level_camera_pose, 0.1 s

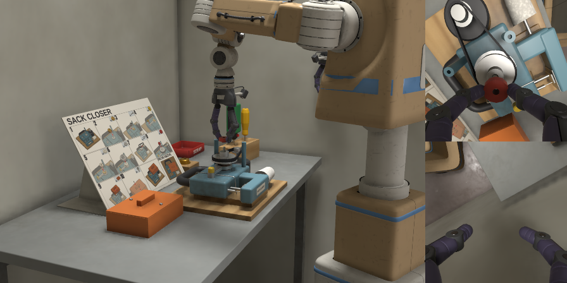R 423 262 1944, -2 100 5, -56 -5 83, 58, tips 0 -38 146, 0 37 147. L 32 343 1529, 0 100 0, 62 0 -78, 24, tips 0 21 146, 0 -20 147. Base. Camera 512, 0 23 97, 100 0 0
R606566736498600505444495583058t500500500i500500500 L508586632500600500562500422024t500500500i500500500 B500500500

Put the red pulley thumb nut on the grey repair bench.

Ri500501500 L508581625500600500553500415010t500485494i500523491
